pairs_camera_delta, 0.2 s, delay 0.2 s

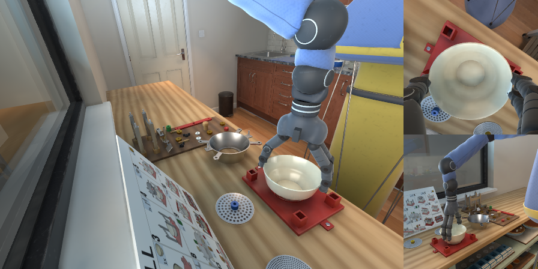R 255 103 541, 7 87 49, 79 25 -55, 143, tips 0 -85 177, 15 80 178, -15 81 178. Base. Camera 455, -6 -87 -49

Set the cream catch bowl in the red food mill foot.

position x=+0 y=-2 z=+0 rotation rx=-0.1 ry=+0.1 rz=-0.1 grip=+2 thumb thumb_x=+0 thumb_y=-2 thumb_z=+0 index index_x=+0 index_y=+2 index_z=+0 middle middle_x=+0 middle_y=+2 middle_z=+0 | base forward=+0 left=+0 turn_left=+0.0
